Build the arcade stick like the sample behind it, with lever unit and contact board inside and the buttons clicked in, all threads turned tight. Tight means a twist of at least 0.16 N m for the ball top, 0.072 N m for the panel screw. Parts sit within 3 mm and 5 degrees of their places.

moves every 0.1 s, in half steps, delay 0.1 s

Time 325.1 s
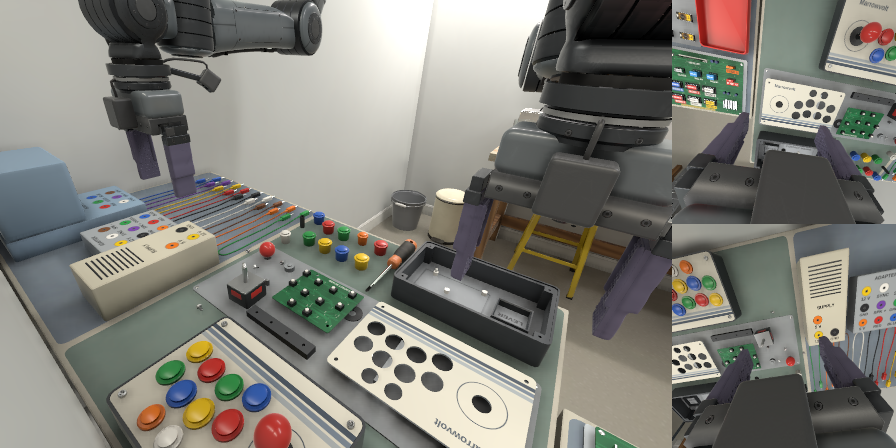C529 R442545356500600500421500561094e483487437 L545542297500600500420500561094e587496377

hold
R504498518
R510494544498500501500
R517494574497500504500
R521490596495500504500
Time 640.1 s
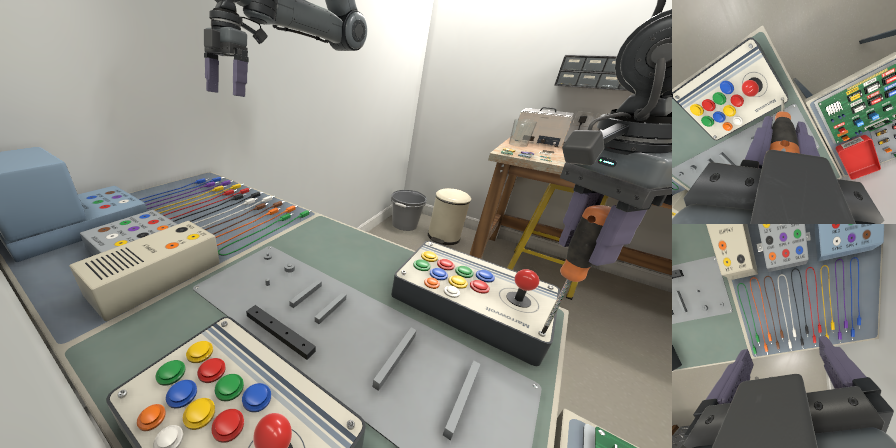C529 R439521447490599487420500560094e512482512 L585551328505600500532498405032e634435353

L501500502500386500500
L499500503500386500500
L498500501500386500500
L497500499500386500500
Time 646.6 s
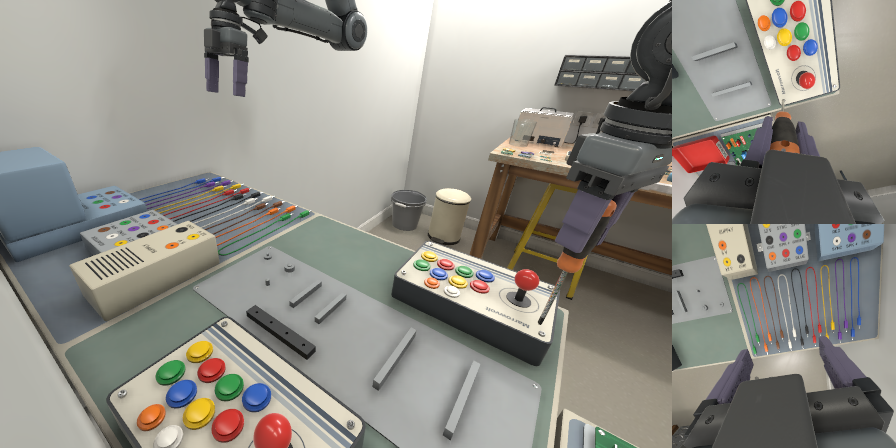C529 R439521447490599487420500560094e512482512 L582547330499600505588498548032e636436355

L428500554502398499500
L425498553500396500500
L425500553500396500500
L426500555500394500500
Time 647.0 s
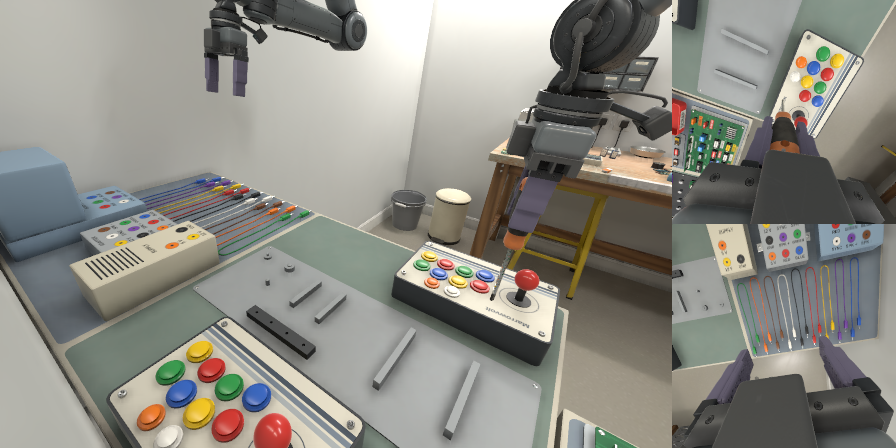C529 R439521447490599487420500560094e512482512 L567546341496600503533498594032e633444356

L427500552500394500500
L429500551500394500500
L430500553500396500500
L433500549500402500500e444558517
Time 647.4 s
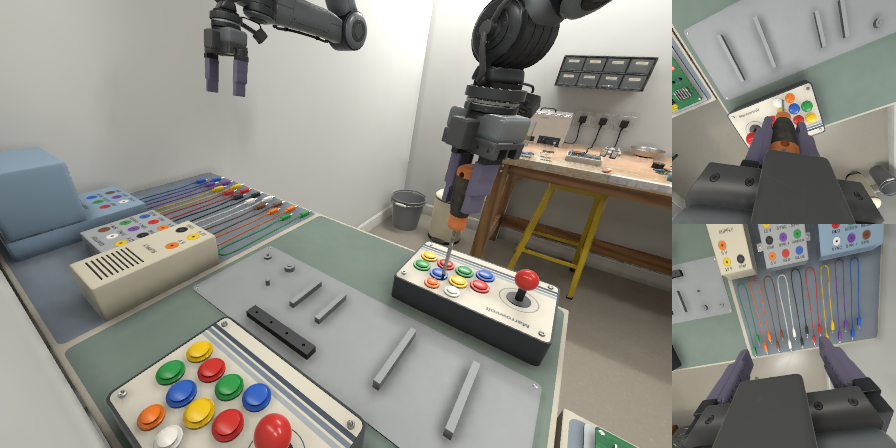C529 R439521447490599487420500560094e512482512 L551546352495600499455498589032e625457360

L449506537500426500500e452538507
L470512521500454500500e468518497
L487510510500476500500e487504495
hold
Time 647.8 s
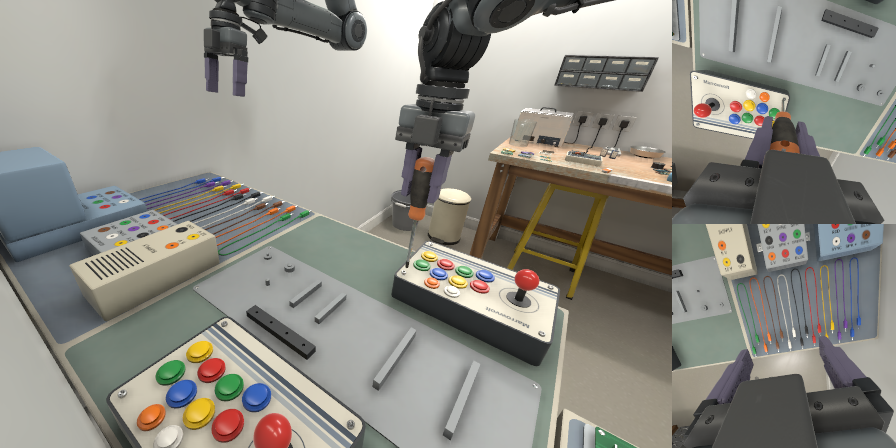C529 R439521447490599487420500560094e512482512 L539548361496600497415499552032e615466362

hold
hold
hold
L500506500
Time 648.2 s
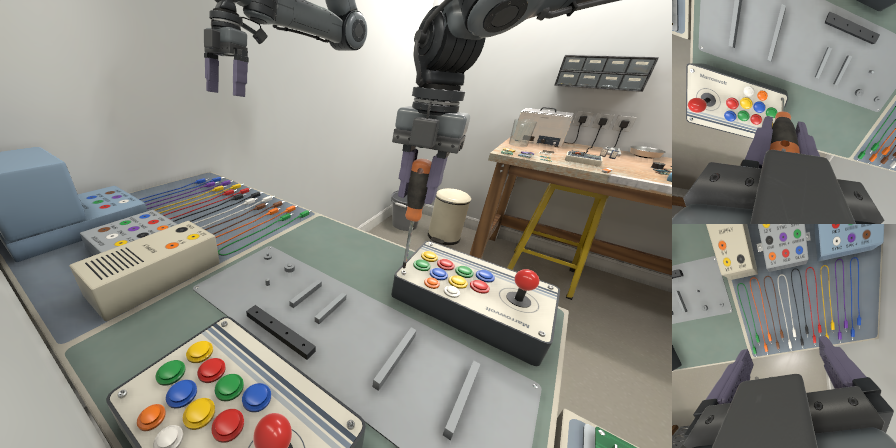C529 R439521447490599487420500560094e512482512 L539548361496600496413498549032e614466362

L500512500
L500512500501500502500
L500510500501508502500
L500508500500548500500
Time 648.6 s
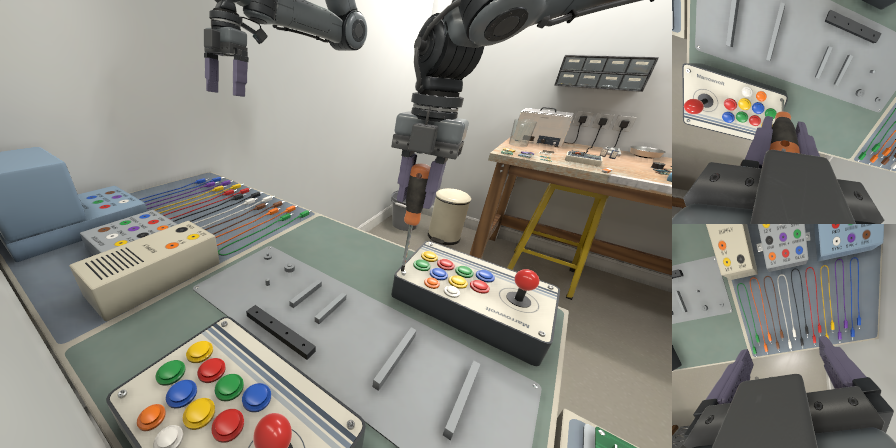C529 R439521447490599487420500560094e512482512 L539550361495600497413498550032e615466362

L501510502500592500500
L501510502500612500500
L502510504498616501500
L502510504497614499500
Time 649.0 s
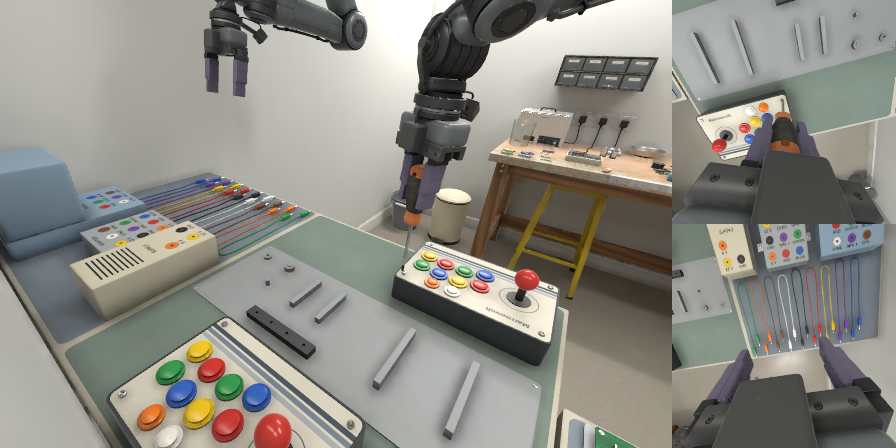C529 R439522447490599486420500560094e512482512 L538550361494600502463496593032e615463359

L503510501497616499500
L503510501498616501500
L504510500496608502500
L503510501496568502500
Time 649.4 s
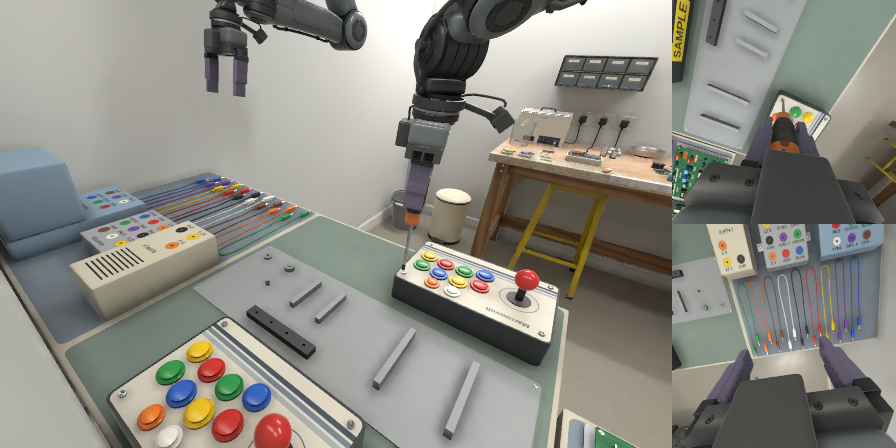C529 R439522447490599487420500560094e512482512 L539550362497600506547496588032e612460354

hold
L503510501497504499500
hold
hold
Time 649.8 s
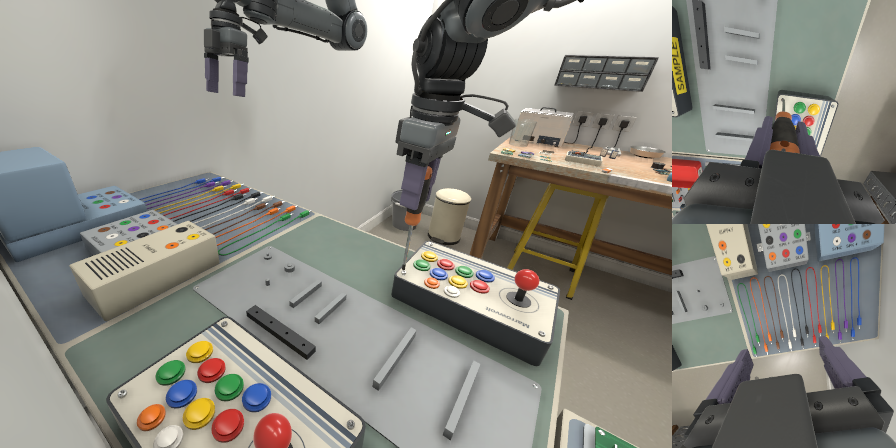C529 R439521447490599487420500560094e512482512 L539550362497600506563497577032e611459353

L503502501
L504496503497492499500
L503494501499452498500
L500496500500408500500
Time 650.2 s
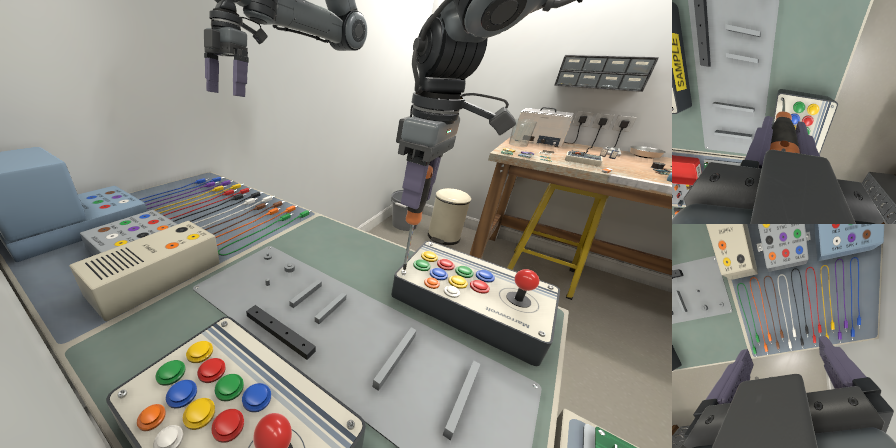C529 R439521447490599487420500560094e512482512 L539550362497600505557498582032e611459353

L500498500500390500500
L499498498500386500500
L498500496500386500500
L499500498500386500500e506514517
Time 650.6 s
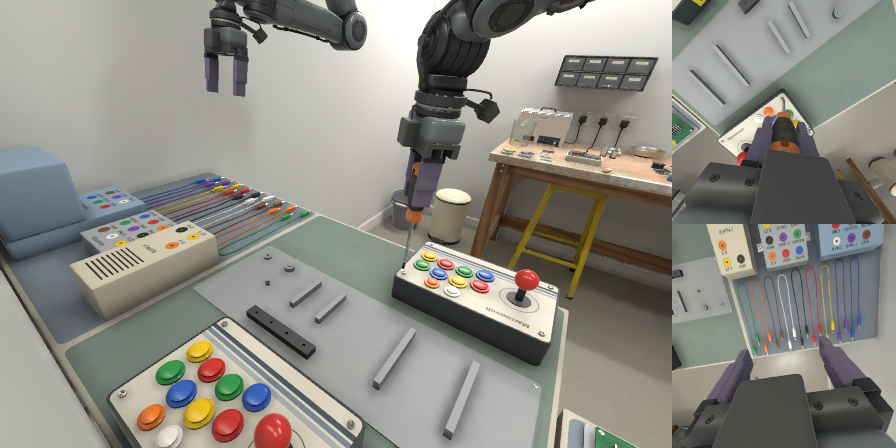C529 R439521447490599487420500560094e512482512 L539550362495600501478498598032e614461357

L500500500500386500500
L500500500500394500500
L500506500500434500500
L500510500500484500500
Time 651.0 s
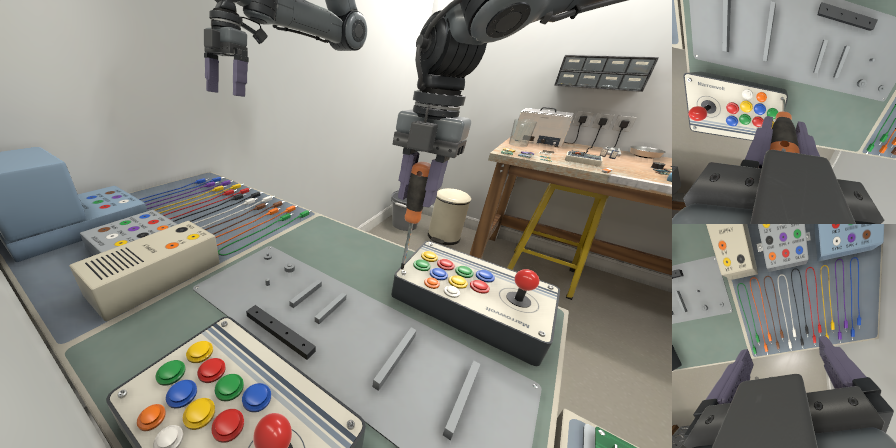C529 R439521447490599487420500560094e512482512 L539550362496600497415498553032e615465361

L500508500500544500500
L500508500500592500500
L501508502500612500500
L502510504498616501500
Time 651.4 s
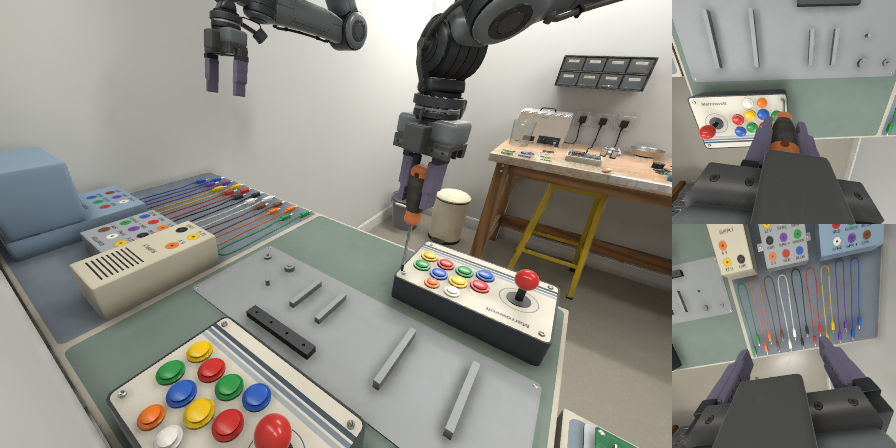C529 R439521447490599486420500560094e512482512 L539550361495600500443497582032e615464360

L502510504498616501500
L502510504499618498500
L504510505499618498500
L506510504500610500500e484486479
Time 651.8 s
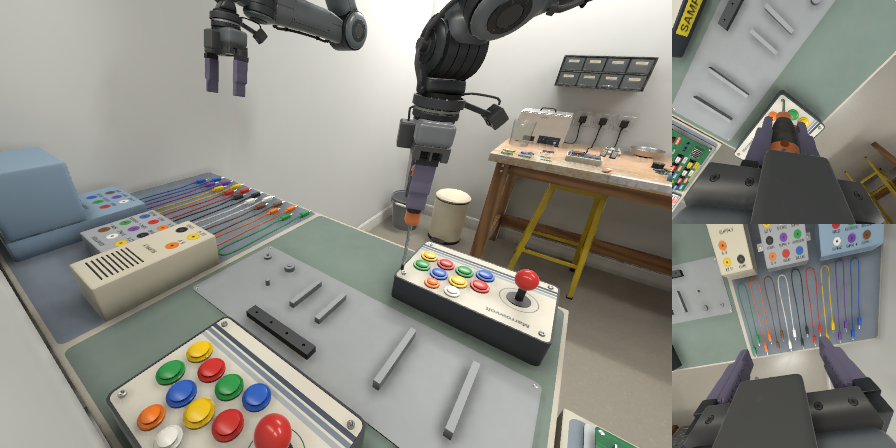C529 R439521447490599487420500560094e512482512 L538550362496600504527497596032e613460355

L506510504500568500500e489490485
L505510502499526498500
hold
hold
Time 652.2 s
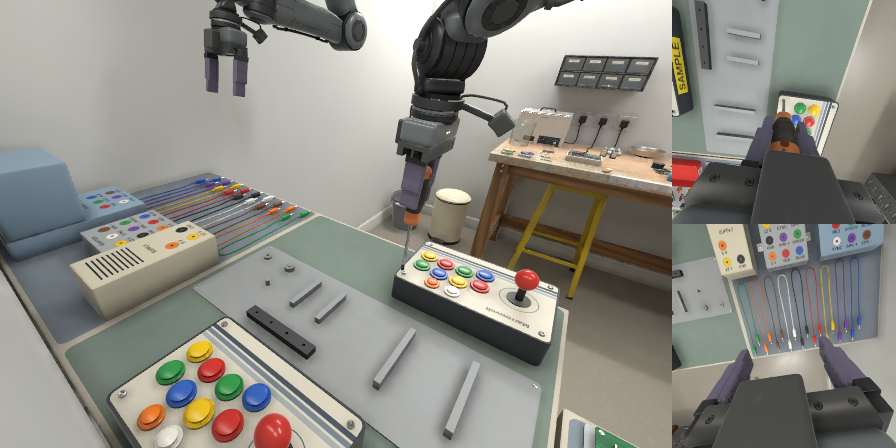C529 R439521447490599487420500560094e512482512 L538550362497600505563498578032e611458352

L504502500
L503496496499494498500
L500494496499452498500
L496496497500408500500
L500498500500390500500
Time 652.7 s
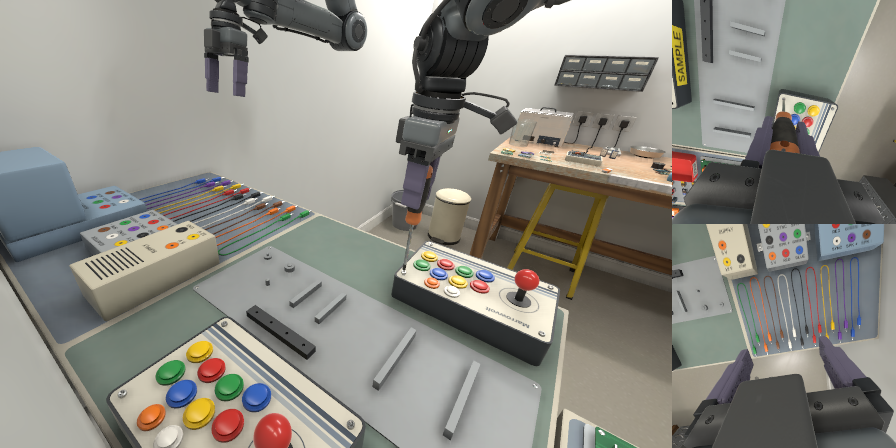C529 R439521447490599487420500560094e512483512 L539550361497600504550498586032e611458352

L499500498500386500500
L498500496500386500500
L499500498500386500500
L502500499500386500500
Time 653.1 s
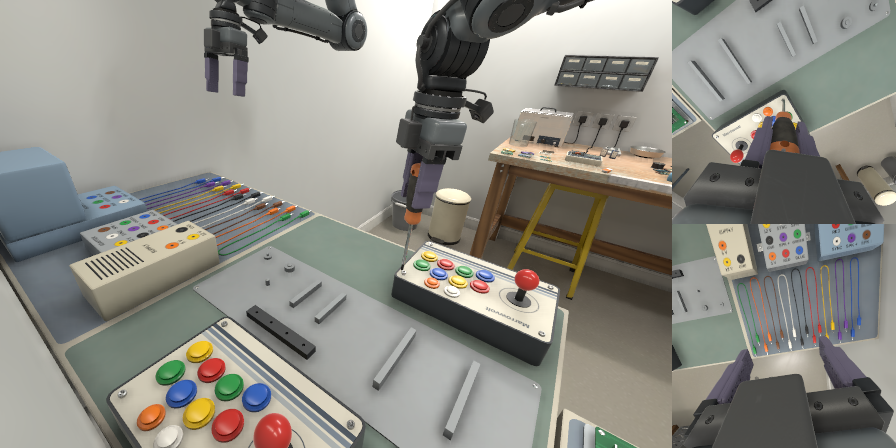C529 R439521447490599487420500560094e512482512 L538550361495600500468498595032e614461357

L502500499500394500500
L500504500500434500500
L499510498500484500500
L500510500500544500500
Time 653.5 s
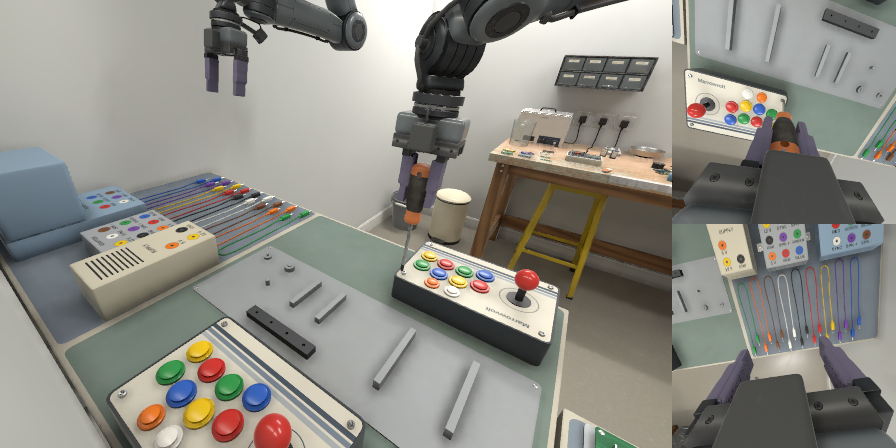C529 R439521447490599487420500560094e512482512 L539550361496600497414498550032e615465361

L500506500500592500500
L501502502500612500500e494476472
L501500502499614498500
L503500501499614498500
